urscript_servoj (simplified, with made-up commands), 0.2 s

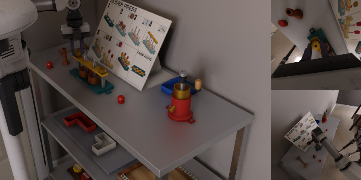R joints -76 103 78 117 72 95 -97, 641 114 100, -1 0 -100, 82 -58 -1, 27. Torso joints 596. Base. Camera -301 -924 745, 68 52 -52, 61 -79 -1
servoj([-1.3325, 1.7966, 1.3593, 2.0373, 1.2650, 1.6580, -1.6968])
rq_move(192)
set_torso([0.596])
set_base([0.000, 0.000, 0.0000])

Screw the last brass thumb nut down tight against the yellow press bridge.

servoj([-1.3282, 1.7362, 1.3220, 2.0417, 1.2977, 1.7030, -1.2208])
rq_move(215)
set_base([0.000, 0.000, 0.0001])
